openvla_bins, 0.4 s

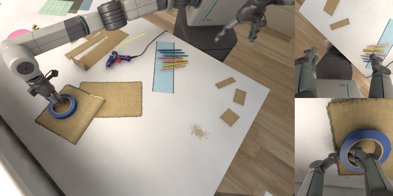R -411 15 691, -6 55 83, 90 39 -19, 12, tips 0 -13 145, 12 15 146, -12 16 146. L 363 -249 653, -3 48 88, -100 6 -6, 126, tips 0 75 145, 12 -74 147, -12 -74 147. Camera 645, 3 -48 -87

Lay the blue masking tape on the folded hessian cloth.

129 127 126 128 128 128 31 128 112 135 128 142 133 128 143 133 128 128 128 128 128 128 255 128 128 128 128 128 128 128 128 128
